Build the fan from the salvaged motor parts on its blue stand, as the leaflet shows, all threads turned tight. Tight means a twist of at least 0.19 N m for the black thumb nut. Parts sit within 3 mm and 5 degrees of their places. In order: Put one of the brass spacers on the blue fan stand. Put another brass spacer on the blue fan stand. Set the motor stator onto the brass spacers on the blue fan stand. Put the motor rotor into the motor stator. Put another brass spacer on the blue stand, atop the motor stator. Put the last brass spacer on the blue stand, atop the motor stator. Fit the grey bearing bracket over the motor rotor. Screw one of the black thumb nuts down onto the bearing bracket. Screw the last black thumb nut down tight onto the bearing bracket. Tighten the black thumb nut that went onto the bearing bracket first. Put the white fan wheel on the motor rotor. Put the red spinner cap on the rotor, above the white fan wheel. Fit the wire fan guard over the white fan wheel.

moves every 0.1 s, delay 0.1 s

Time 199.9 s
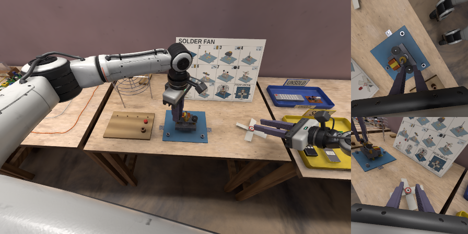C551 R588627342450557565579500561037e619582223 L501621345500600500443500418024e432550316 E513551

L500500500500554500500e500495501
L500499500500554500500
L500499500500554500500
L500499500500554500500
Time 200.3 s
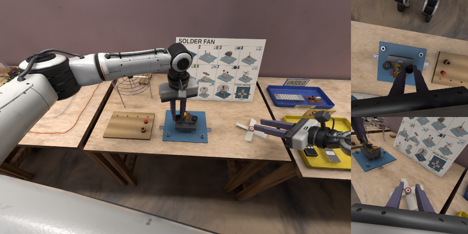C551 R588627342450557565579500561037e619582223 L502621345500600500401500484024e432549316 E513551

L500499500500554500500e500494501
L500499500500554501500
L500499500500554501500
L499499500499555500500
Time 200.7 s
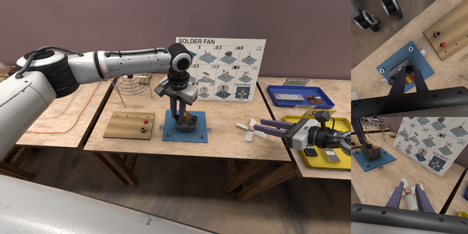C551 R588627342450557565579500561037e619582223 L502621345500600500420500560024e432547316 E513551

L499499500499554500500e501495501
L499499500500554500500
L499499500500554500500
L499499500500553501500
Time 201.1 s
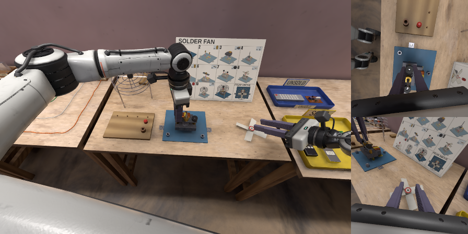C551 R588627342450557565579500561037e619582223 L502621345500600500490500599024e432546317 E513551

L499499500500553501500e500496500
L499499500500554500500
L499499501500554500500
L499499501500554500500e501496501
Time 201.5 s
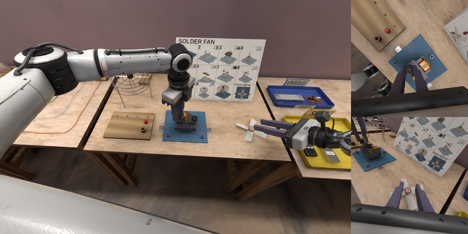C551 R588627342450557565579500561037e619582223 L502621345500600500565500576024e432546317 E513551

L499499501500554500500
L499499501500554500500
L500499500500555500500
L500499500500554500500e502495501
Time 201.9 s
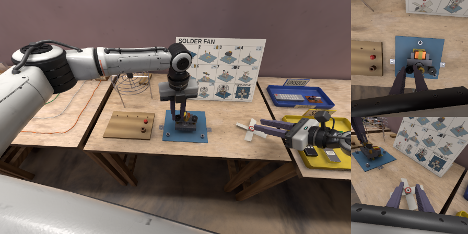C551 R588627342450557565579500561037e619582223 L502621345500600500600500506024e432545317 E513551

L500499500500553500500
L500499500500553501500
L499499500500551501500
L499499500500533500500
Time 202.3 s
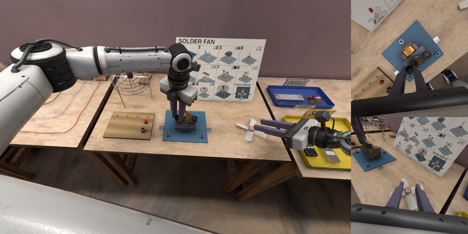C551 R588627342450557565579500561037e619582223 L502621345500600500567500426024e433544317 E513551

hold
hold
L499499500500500500500
hold
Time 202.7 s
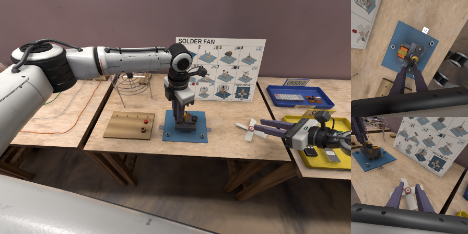C551 R588627342450557565579500561037e619582223 L502621345500600500551500414024e433544317 E513551

hold
L499499500500499500510
L499499500500499500506
hold
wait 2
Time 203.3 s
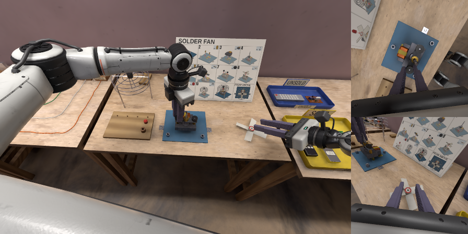C551 R588627342450557565579500561037e619582223 L501621345500600500551500414034e432544317 E513551

hold
L500499500
L500492500
L500485500500496500500
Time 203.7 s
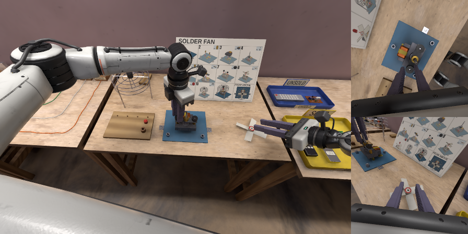C551 R588627342450557565579500561037e619582223 L501620345500600500551500414030e432543317 E513551

L500489500500478500500e501493501
L500496500500458500500e502496501
L500500500500448500500e500499500
L500500500500446500500
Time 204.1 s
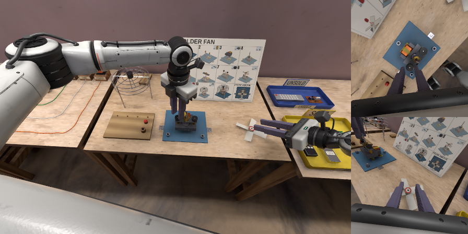C551 R588627342450557565579500561037e619582223 L501616345500600500582500443030e432541317 E513551

L500500500500446500500
L500501500500446500500
L500500500500446500500e500501500
L500500500500446500500
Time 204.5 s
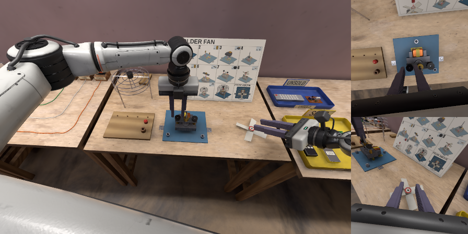C551 R588627342450557565579500561037e619582223 L502617345500600500599500511030e432543317 E513551

L500500500500446500500
L500501499500446501500e501499500
L500500500500446501500
L500499500500447500500
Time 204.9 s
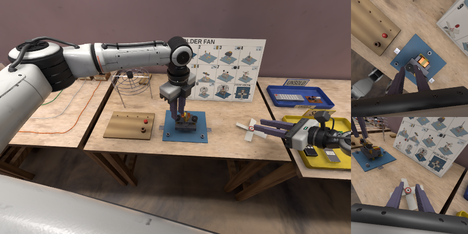C551 R588627342450557565579500561037e619582223 L502617345500600500552500585030e433543317 E513551

L500500500500447500500
L500500500501446500500e500500500
L500500500501446500500
L500500500500446500500
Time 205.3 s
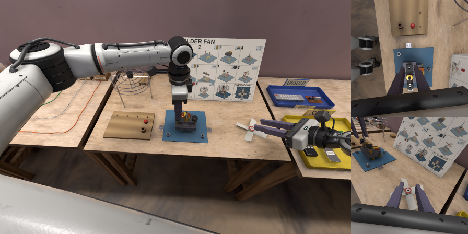C551 R588627342450557565579500561037e619582223 L502617345500600500484500599030e432543317 E513551

L500500500500446500500
L500500500500446500500e500500500
L500500500500446500500
L500500500500447500500
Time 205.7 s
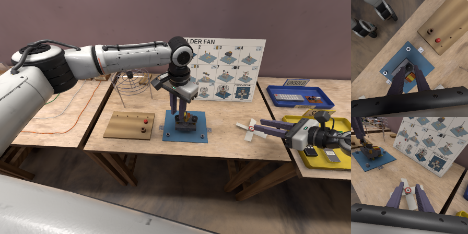C551 R588627342450557565579500561037e619582223 L502617345500600500417500557030e432544317 E513551

L500500500500447500500
L500500500500446500500e500500500
L500500500500446500500
L500500500501446500500
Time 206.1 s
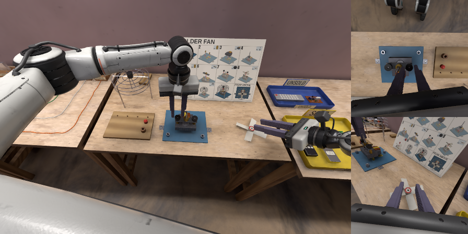C551 R588627342450557565579500561037e619582223 L501617345499600500402499479030e433545317 E513551

L500500500501446500500
L500501500500450500500e498502499
L500509500500469500500
L500515500500489500500
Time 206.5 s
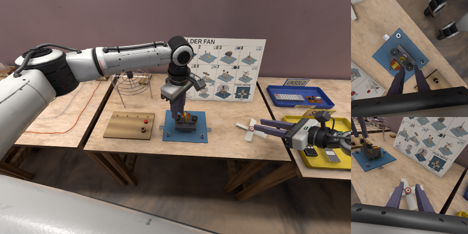C551 R588627342450557565579500561037e619582223 L501617345499600500451500413030e433547317 E513551

L500511499
L500503500
hold
L500500500500500500486
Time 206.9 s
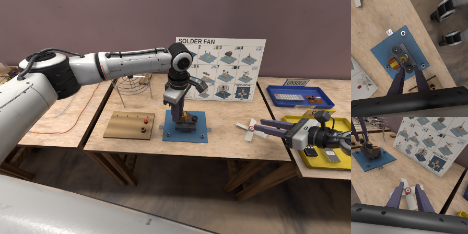C551 R588627342450557565579500561037e619582223 L501621345499600500454500411030e433549316 E513551

hold
hold
hold
hold
hold
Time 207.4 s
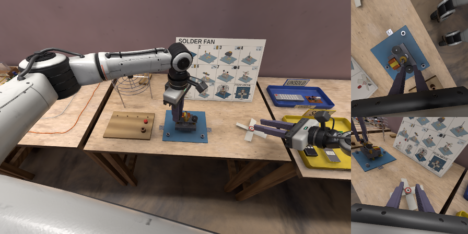C551 R588627342450557565579500561037e619582223 L501621345499600500455500411025e433549316 E513551

L500500500500504500500
L500500500500522500500
L500500500500541500500
L500500500500550500500e500495501
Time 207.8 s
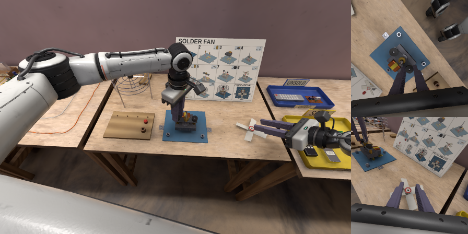C551 R588627342450557565579500561037e619582223 L501621345499600500429500430025e433548316 E513551

L500500500500551500500
L500500500499551500500
L500500500499552500500
L500500499500552500500e499497500
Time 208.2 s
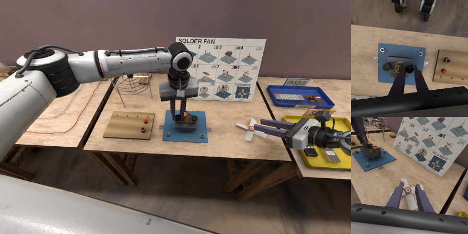C551 R588627342450557565579500561037e619582223 L502621345500600500401500490025e433547317 E513551

L500500499500552500500
L500500499500552500500
L499500499499552500500e501496501
L499500500499553500500
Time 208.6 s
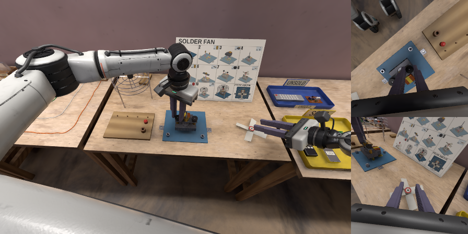C551 R588627342450557565579500561037e619582223 L502621345500600500422500562025e432547317 E513551

L499500500500552500500
L499500500500552500500
L499500500500552501500e502495501
L499500500500551501500
